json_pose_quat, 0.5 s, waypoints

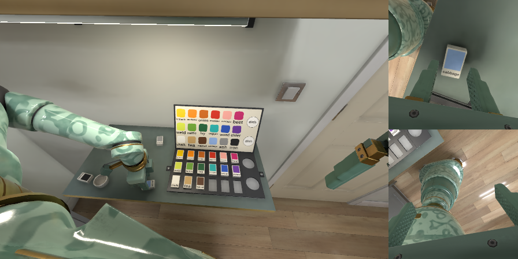R 294 -186 346, 0 0 -100, 0 -100 0, 110. L 258 292 47, -1 -1 -100, 85 53 -1, 41. Base. Head 24 46. Camera 112 33 565, 63 28 -72, 41 -91 0
{"right": {"position": [0.294, -0.186, 0.346], "rotation": [0.000, -1.000, 0.000, 0.001], "gripper": 0.110}, "left": {"position": [0.258, 0.292, 0.047], "rotation": [0.001, -0.483, -0.876, 0.005], "gripper": 0.041}, "base": [0.000, 0.000, 0.000], "head": [0.419, 0.802]}

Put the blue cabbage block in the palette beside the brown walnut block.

{"left": {"position": [0.258, 0.292, 0.022]}, "head": [0.417, 0.802]}
